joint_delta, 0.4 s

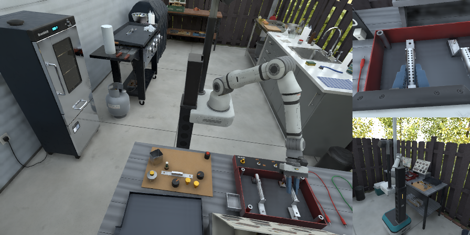R joints 53 45 103 -105 26 -45, 387 -585 940, 1 -71 -71, -100 -1 0, 20. Torso joints 568. Base. Camera -154 -1118 1726, -5 77 -63, 99 12 7

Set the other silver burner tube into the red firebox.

R502505494510497486480 B500500500
